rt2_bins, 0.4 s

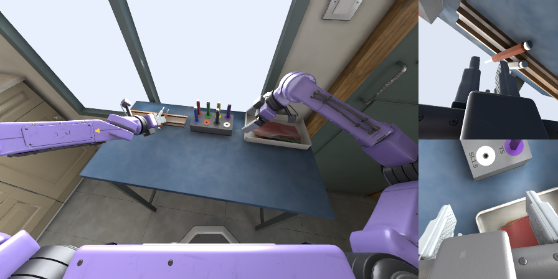R 545 -164 109, 23 44 -87, 94 -32 9, 93. L 574 219 77, 76 -25 -60, -3 91 -42, 23. Base. Head 0 52. Camera 125 0 517, 62 0 -79, 0 -100 0

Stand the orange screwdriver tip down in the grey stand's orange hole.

0 128 128 128 128 128 128 4 137 136 120 167 113 95 193 128 128 128 128 128
